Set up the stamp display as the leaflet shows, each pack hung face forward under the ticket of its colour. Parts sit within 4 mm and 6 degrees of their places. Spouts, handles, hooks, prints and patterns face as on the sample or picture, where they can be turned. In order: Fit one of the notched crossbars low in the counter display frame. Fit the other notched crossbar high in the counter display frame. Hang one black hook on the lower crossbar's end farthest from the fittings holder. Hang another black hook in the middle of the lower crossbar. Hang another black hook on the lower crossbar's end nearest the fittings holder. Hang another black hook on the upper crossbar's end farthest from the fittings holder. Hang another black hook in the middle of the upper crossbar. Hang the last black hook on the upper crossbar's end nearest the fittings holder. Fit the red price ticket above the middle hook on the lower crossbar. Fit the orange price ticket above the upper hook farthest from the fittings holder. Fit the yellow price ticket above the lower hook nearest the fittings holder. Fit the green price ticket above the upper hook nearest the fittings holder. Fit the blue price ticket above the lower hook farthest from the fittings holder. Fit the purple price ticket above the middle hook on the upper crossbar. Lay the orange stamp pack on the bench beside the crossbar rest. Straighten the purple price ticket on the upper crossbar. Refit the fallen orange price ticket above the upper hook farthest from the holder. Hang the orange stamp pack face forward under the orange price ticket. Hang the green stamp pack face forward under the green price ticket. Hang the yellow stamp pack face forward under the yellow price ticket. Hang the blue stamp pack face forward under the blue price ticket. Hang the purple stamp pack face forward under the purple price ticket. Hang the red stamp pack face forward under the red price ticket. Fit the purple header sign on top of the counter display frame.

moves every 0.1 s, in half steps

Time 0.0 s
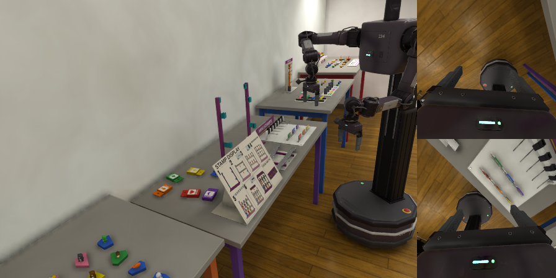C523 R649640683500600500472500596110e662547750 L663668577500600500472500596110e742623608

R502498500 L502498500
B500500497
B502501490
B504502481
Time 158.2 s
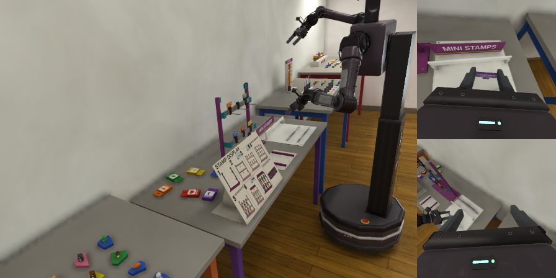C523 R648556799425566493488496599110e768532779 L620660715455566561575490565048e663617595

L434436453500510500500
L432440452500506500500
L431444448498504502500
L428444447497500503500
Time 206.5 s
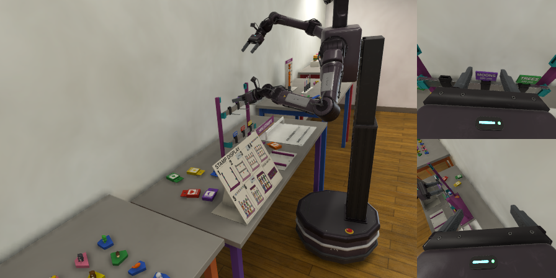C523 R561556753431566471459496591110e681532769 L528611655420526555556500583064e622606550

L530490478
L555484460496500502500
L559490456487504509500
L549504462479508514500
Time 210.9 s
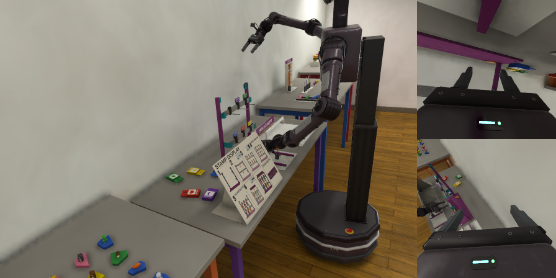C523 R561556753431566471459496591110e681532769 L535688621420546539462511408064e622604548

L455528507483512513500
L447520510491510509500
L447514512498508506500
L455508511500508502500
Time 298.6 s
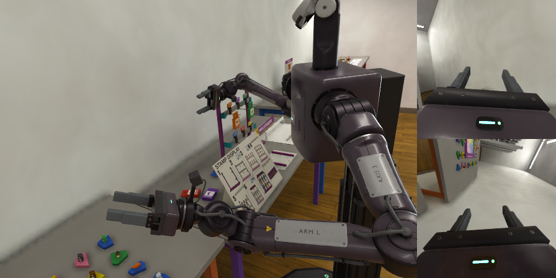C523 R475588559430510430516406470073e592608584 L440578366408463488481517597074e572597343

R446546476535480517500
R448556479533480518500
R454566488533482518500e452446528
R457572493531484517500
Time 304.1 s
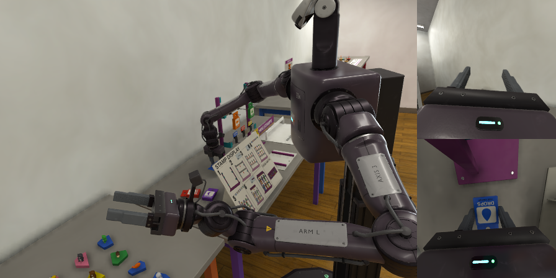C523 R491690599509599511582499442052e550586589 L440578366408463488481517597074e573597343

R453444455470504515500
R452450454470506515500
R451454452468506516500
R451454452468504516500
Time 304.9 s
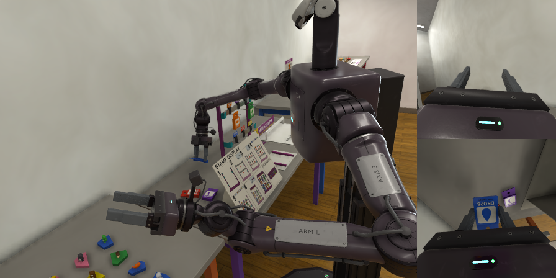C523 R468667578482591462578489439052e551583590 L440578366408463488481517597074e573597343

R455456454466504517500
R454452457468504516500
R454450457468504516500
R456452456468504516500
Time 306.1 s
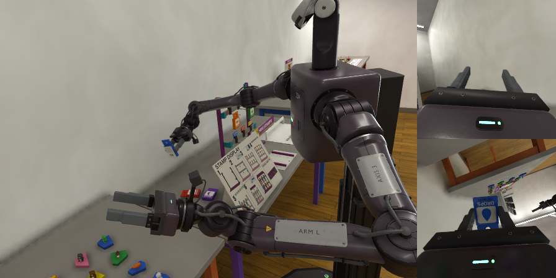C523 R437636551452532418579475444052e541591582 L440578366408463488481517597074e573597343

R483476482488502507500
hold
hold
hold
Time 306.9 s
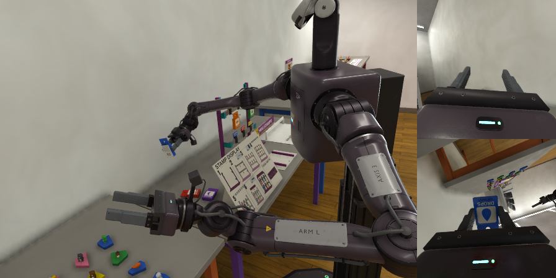C523 R435635549451528417579474444052e540592579 L440578366408463489481518597074e572597341

B501525495
B501520496
hold
hold
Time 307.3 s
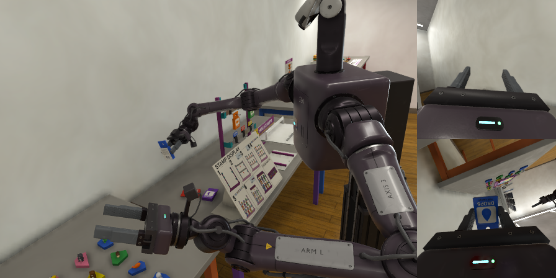C523 R435634540451529418578474444052e541592572 L438579356408463489482517597074e570596334

hold
hold
hold
hold
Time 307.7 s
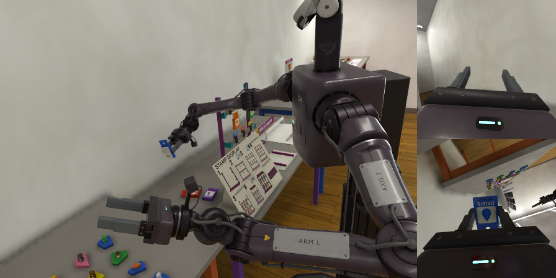C523 R436635544450528418578474444052e541592573 L438578360408463490482518597074e570597334

hold
hold
hold
hold
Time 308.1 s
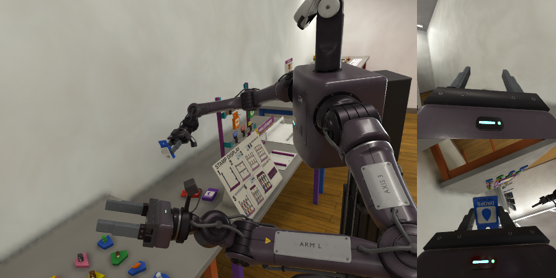C523 R436634543451529418578474444052e541592573 L438578359408463489482517597074e570597334

R528490516495508503500
R552480529492516507500
R562476537493518509500
R559474537493518509500
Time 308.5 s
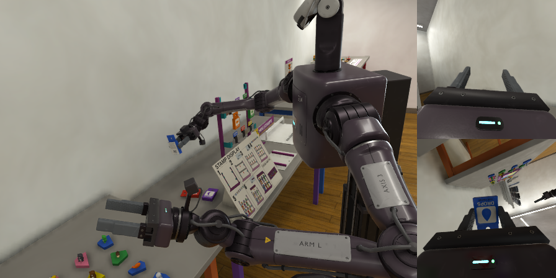C523 R446631549441523423573475436052e558598579 L438578360408463490482517597074e570596334

R556478534491518508500
R554480533491518508500
R554480533492518507500e583526495
R558478535493518509500e579534483
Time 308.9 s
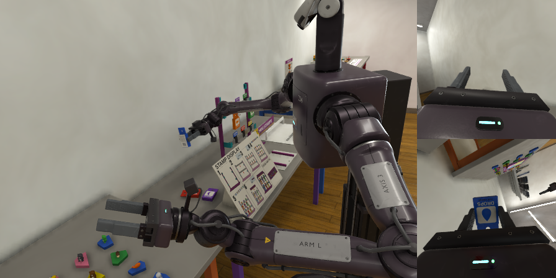C523 R457626557429515431565475428052e578602580 L438578359408463489482517597074e570597334

R568478543490522511500e589538473
R580474552488526512500e599538462
R586474558490528511500
R586474558490530511500
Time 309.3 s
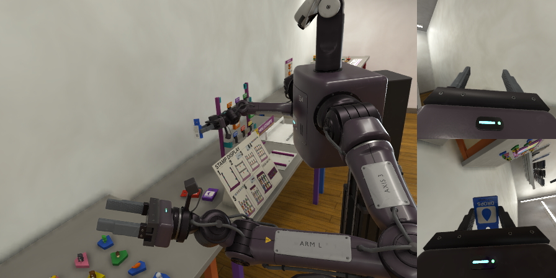C523 R474621568416505446551474418052e600609572 L438578360408463490482517597074e570597334

R589478559488530512500
R589480559490530511500
R588482557489530509500
R588486557489530509500
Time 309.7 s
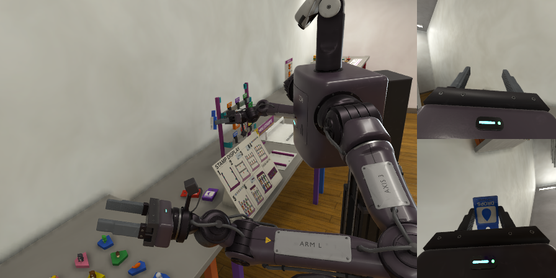C523 R494617581406495467533470410052e619614557 L438578359408463489482517597074e570597334

R589490559491530508500e552516423
R592496559492532507500
R590504558492532507500
R590510558493532504500
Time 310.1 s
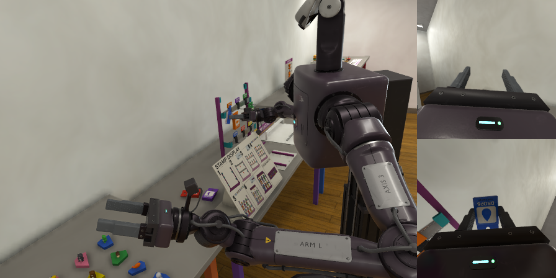C523 R514617594401489491512466407052e629616540 L438578359408463489482517597074e570597334

R588524554496530500500
R585538552498530497500
R574556546501530490500
R561574536503528486500e510500459
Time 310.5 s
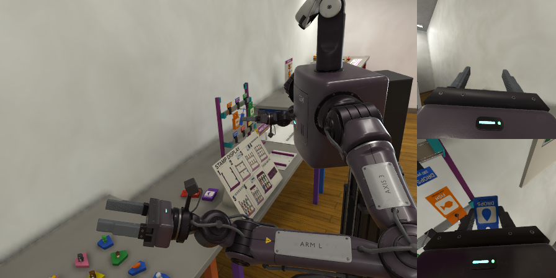C523 R531627605401495514488466407052e635615528 L438578359408463489482517597074e570597335

R553588531504526484500e503504466
R549594527505524481500
R543598525509524480500
R539602526511524479500
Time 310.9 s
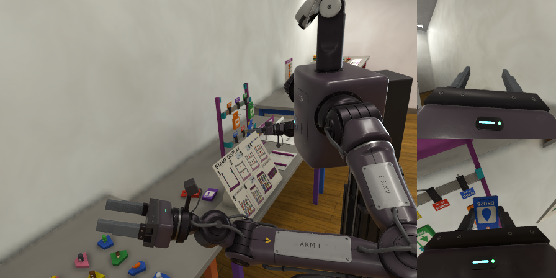C523 R541649611406507533467474409052e636616522 L438578359408463489482517597074e570597335

R526602524514524480500
R515604521515524479500
R503602521518522480500
R492596521521518480500
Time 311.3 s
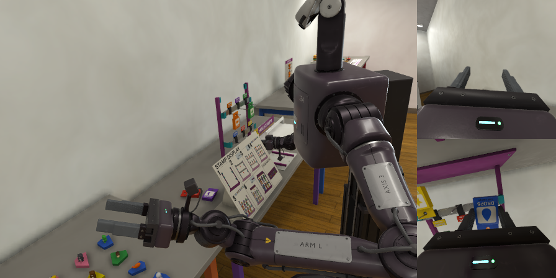C523 R543671616414515549449492414052e631621520 L438578359408463489482517597074e570597335

R478572522516514484500
R472544524508508490500
R481520516504504495500
R495504508e498500508
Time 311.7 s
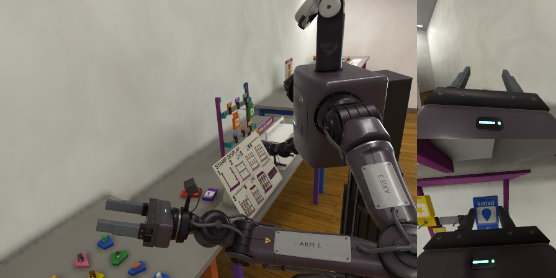C523 R538680620418517555444502417052e624626523 L438578359408463489482517597074e570597335

R501498502e503496505
Re501498502
hold
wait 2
R501500502
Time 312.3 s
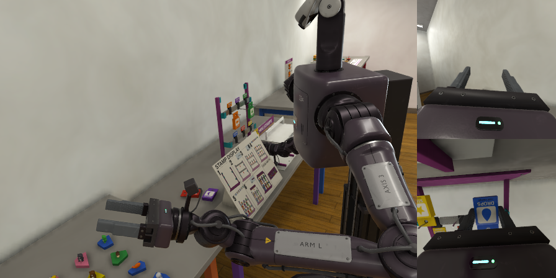C523 R538680620418518555444501417052e625625524 L438578359408463489482517597074e570597335

hold
hold
R492502502499500503500
R481504507
R475504513
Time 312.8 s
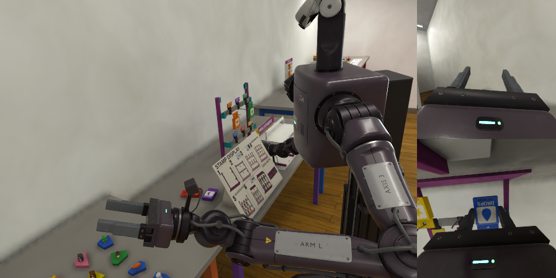C523 R536681621418517555444500417052e623626525 L438578359408463489482517597074e570597335

R477504516
R478504518e489504525
R480502517e494498529
R482502513
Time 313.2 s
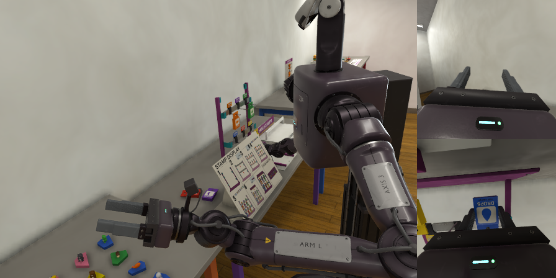C523 R531681624418517555444500417052e620627530 L438578359408463489482517597074e570597334

R487504510
hold
R500500500
hold
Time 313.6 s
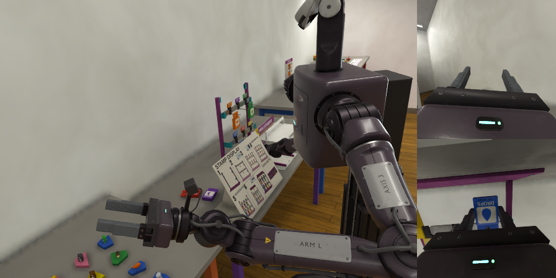C523 R529682625418517555444500417052e619627532 L438578359408463489482517597074e570597334

hold
R503498501500498500522
hold
hold
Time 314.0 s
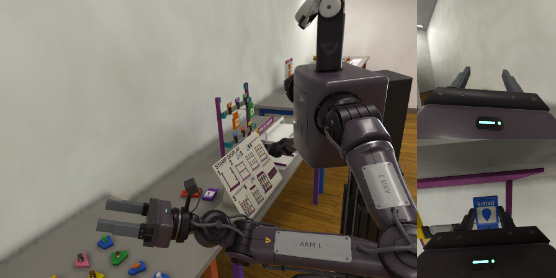C523 R529682626418517554445501416052e619627532 L438578359408463489482517597074e570597335

hold
hold
hold
R500500500
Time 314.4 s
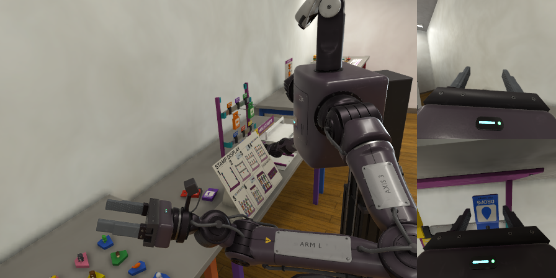C523 R529682626418517554445501416074e619627532 L438578359408463489482517597074e570597335

hold
hold
hold
hold
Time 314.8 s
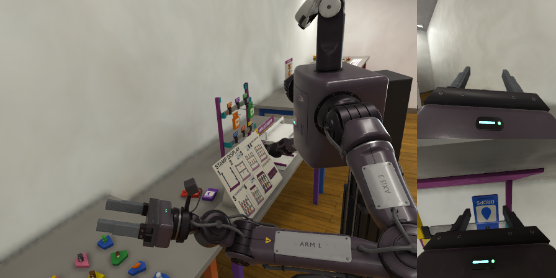C523 R529682626418517554445501416074e619627532 L438578359408463489482517597074e570597335

R529484483
R552468466
R558454465493502504500
R547442474485502507500
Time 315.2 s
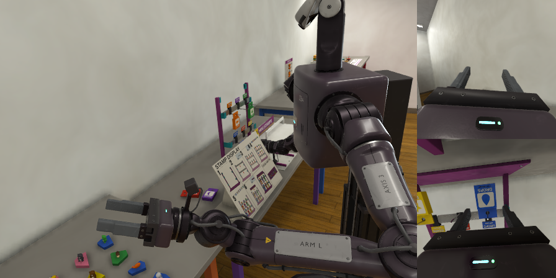C523 R538675619418518554444496417074e627623526 L438578359408463489482517597074e570597334

R531434489476502507500
R513430502468502510500e527476486
R502432508464502510500e519482496
R499434510464504510500
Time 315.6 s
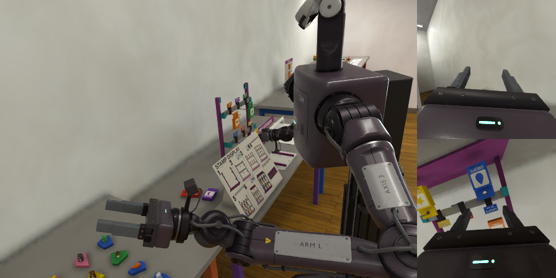C523 R541659619418525551444473422074e634617522 L438578359408463489482517597074e570597335

R497436507466504509500
R495440503466502509500
R491442501465502507500
R489446497464504505500
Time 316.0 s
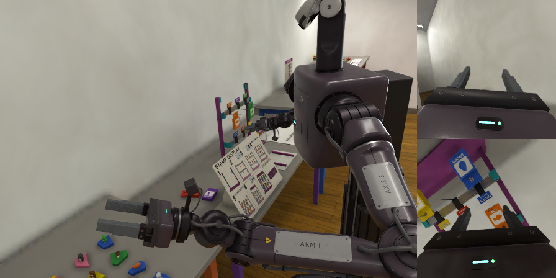C523 R539646620417533545444450434074e637613525 L438578359408463489482517597074e570597335

R485450495464504505500
R483454491464504505500e493502523
R479456489463504504500e482514525
R477460486463504504500e486506534
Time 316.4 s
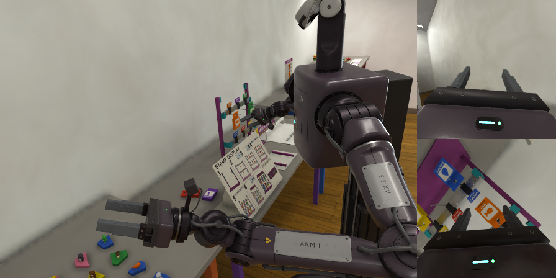C523 R535638618417541538444434450074e636613531 L438578359408463489482517597074e570597335

R474464480463502501500e492494542
R472468477463502501500
R468472475464502498500e484494547
R465476472464502498500e469508549
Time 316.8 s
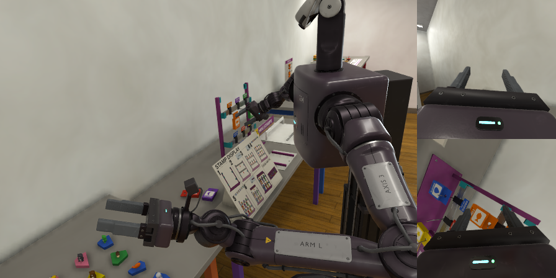C523 R528630612418552526443422474074e634612540 L438578359408463489482517597074e570597335

R461480470463502497500e465508551
R459484466463502497500
R458488460464500494500
R455492457464500494500e478474557
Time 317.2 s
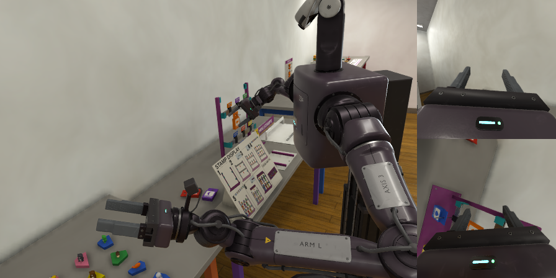C523 R518627604421560511440420497074e627612551 L438578359408463489482517597074e570597334

R453496456464500494500e476472557
R451500453464500491500
R449502449464500491500
R448506447463498489500
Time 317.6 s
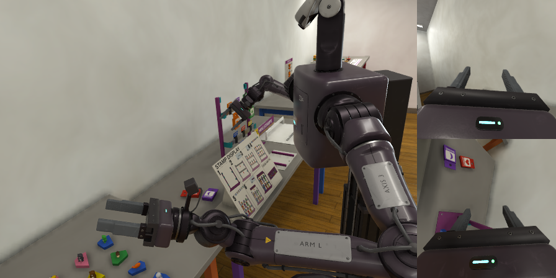C523 R508627595424565496435425516074e620607563 L438578359408463489482517597074e570597334

R447512446465498488500e460466554
R447518443466500486500e462460553
R447528439467500485500e452468548
R447534434469500483500
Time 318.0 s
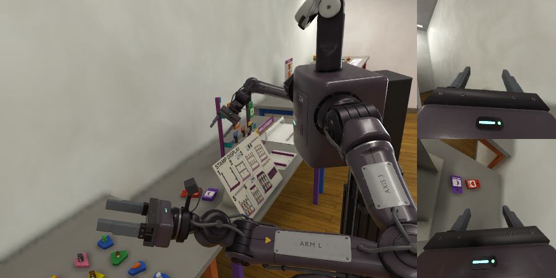C523 R494633581433570475427442535074e610600574 L438578359408463489482517597074e570597334

R448544433472498480500
R452554431476498475500
R460564433482498474500
R468570438486498473500e424468529
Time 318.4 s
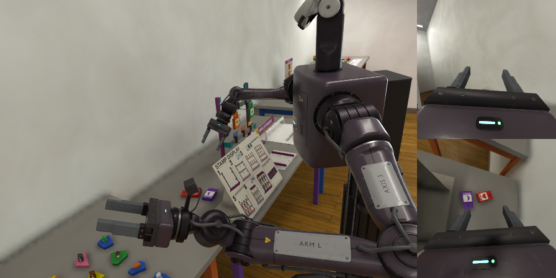C523 R483646566448576462417464542074e596593583 L438578360408463489482517597074e570597334

R478568448491498477500
R485562460496498481500
R492564463498498480500
R495568464501498478500
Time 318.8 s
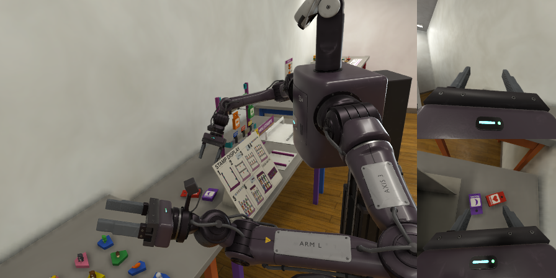C523 R480659558459582459412478542074e582589586 L438578359408463489482517597074e570597334

R496574463504498476500
R500582461506496475500
R503588459508494474500
R506580464510494478500
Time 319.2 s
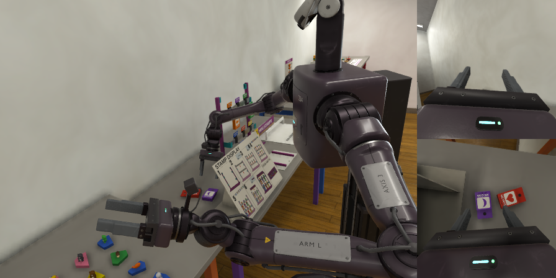C523 R479680549479590462408495539074e568601580 L438578360408463489482517597074e570597334

R505562474509494483500
R507538484507496489500
R506514494
hold
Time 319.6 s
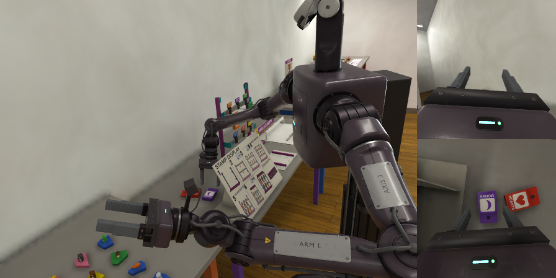C523 R480687546486593466407500536074e561606575 L438578359408463489482517597074e570597334

hold
R502500499
R498510497
R494530490
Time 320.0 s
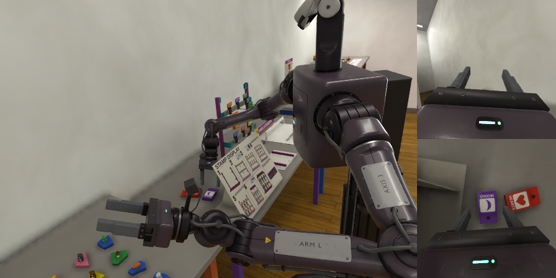C523 R480689546486593466407500536074e561606575 L438578359408463489482517597074e570597334

R492540486
R495540487500502500500
R497536488
R497532488
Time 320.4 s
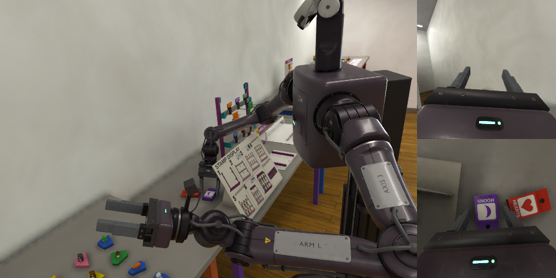C523 R478698543486593466407500537074e558610571 L438578359408463489482517597074e570597334

R499520491500500500500
R500508496
R500500500
R503498501
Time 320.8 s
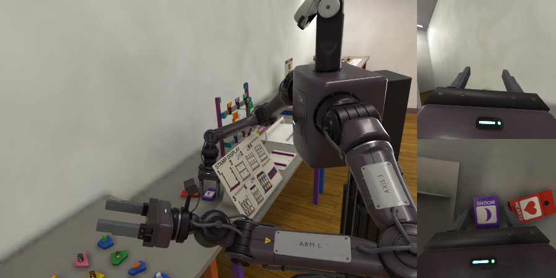C523 R478700542486593465407500537074e557611569 L438578359408463489482517597074e570597334

hold
R503498501500500500477
hold
hold
hold
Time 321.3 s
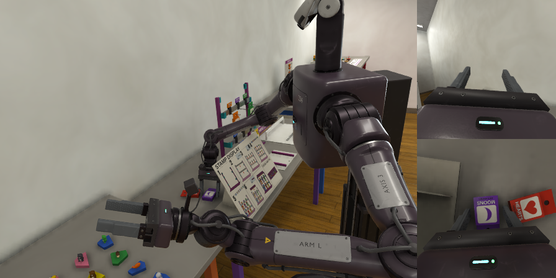C523 R478700542487593466407500537073e557611569 L438578359408463489482517597074e570597334

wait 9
R503498501
hold
hold
hold
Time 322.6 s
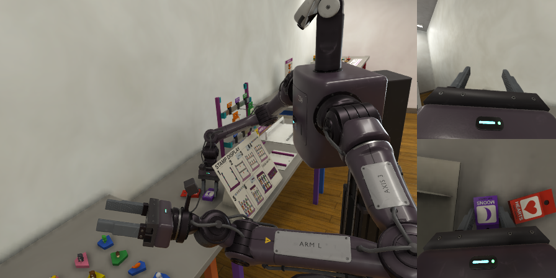C523 R478700542486593466407500537052e557611569 L438578359408463489482517597074e570597334

R500464500499500503500
R498428501500500504500
R493406504503496512500
R486398504504494523500
